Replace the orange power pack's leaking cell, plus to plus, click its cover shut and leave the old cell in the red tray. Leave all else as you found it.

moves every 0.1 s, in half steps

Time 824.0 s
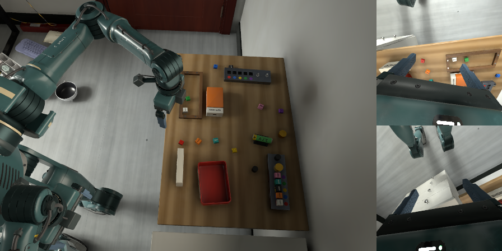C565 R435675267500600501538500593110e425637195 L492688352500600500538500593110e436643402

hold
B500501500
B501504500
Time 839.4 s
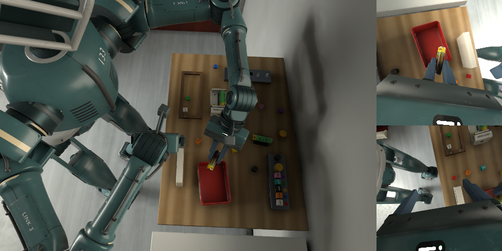C565 R484684326503587550600499495110e442654239 L525694309476587457412499548017e530639408

L496522424498514499500e498514418
L498518458498508499500e497510453
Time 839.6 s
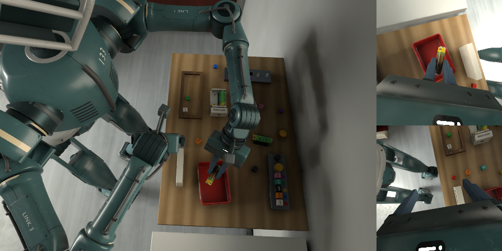C565 R484684326503587550600499495110e442654239 L524696302473587458415499552017e530640398

L501510484
hold
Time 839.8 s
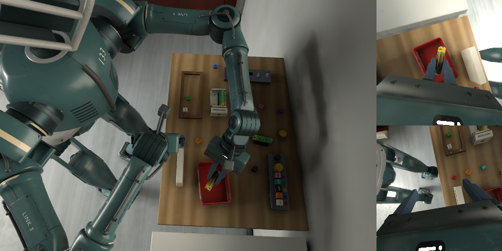C565 R484684326503587550600499495110e442654239 L524698298473587458416500554017e530641396

hold
hold
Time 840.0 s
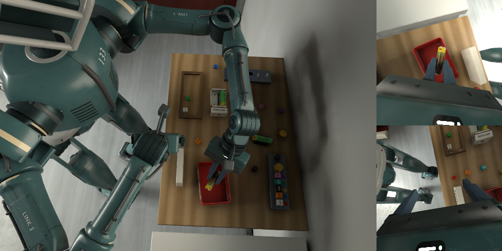C565 R484684326503587550600499495110e442654239 L524698298473587458416500554017e530641396

L502514501
L503528499
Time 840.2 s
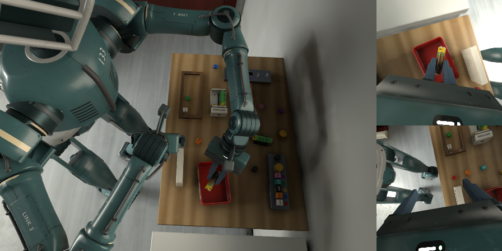C565 R484684326503587550600499495110e442654239 L524700298473587458416500554017e530641396

L503542499
L500548500
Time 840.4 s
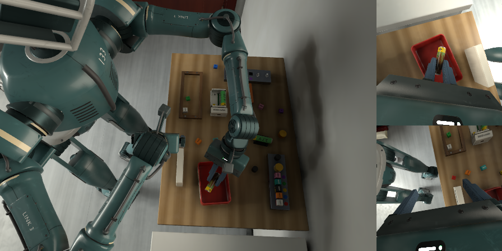C565 R484684326503587550600499495110e442654239 L525704298473587458416500554017e530644395

L499546502
L500534500500500500510
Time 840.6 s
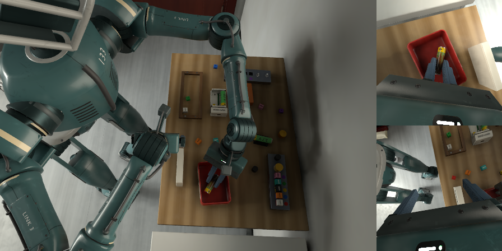C565 R484684326503587550600499495110e442654239 L524709298473587458416500554018e530646395

L502518501
hold
